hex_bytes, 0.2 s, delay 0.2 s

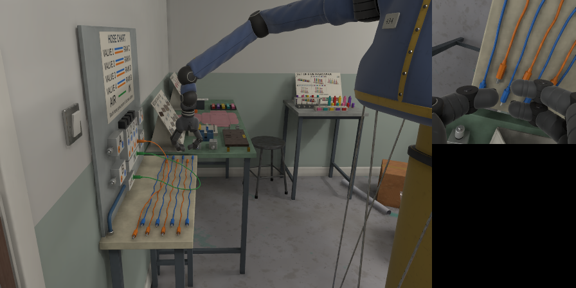R -139 538 1520, -8 99 15, -96 -3 -29, 13, tips 0 -18 158, 15 17 159, -15 17 160. Base. Camera 606, 0 32 95, 100 -1 0

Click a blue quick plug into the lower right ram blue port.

7907738BA8267F290DEAE800800800800800800800800800800800800
